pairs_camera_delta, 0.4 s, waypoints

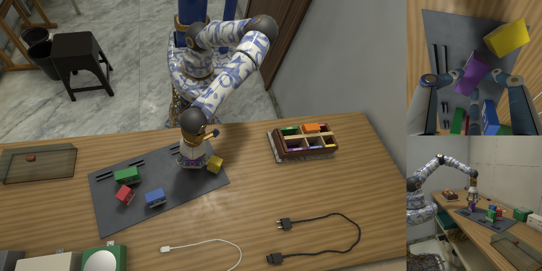R -41 87 801, -6 50 87, 3 87 -50, 39, tips 0 -30 146, 22 15 145, -22 14 145. Base. Camera 1610, 6 -50 -87

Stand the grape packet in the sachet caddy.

position x=+2 y=-12 z=-22 grip=-15 thumb thumb_x=+0 thumb_y=+8 thumb_z=-2 index index_x=-1 index_y=-5 index_z=-1 middle middle_x=+4 middle_y=-5 middle_z=-2 | base forward=+0 left=+0 turn_left=+0.0
